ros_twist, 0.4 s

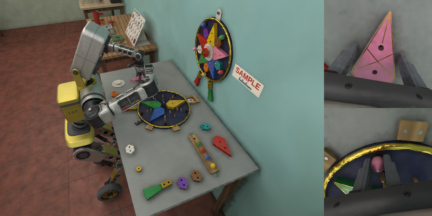R 421 89 31, 0 0 -100, 95 31 0, 21. L 398 326 16, -13 1 -99, 6 100 0, 74. Base. Camera 133 -909 900, 25 67 -70, 93 -36 0

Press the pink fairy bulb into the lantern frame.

right_twist: {linear: {x: 0.001, y: 0.000, z: -0.019}, angular: {x: 0.00, y: 0.00, z: 0.00}}
right_gripper: {position: 0.013}
left_twist: {linear: {x: 0.000, y: 0.000, z: 0.000}, angular: {x: 0.00, y: 0.00, z: 0.00}}
left_gripper: {position: 0.074}
cmd_vel: {linear: {x: 0.000, y: 0.000}, angular: {z: 0.000}}
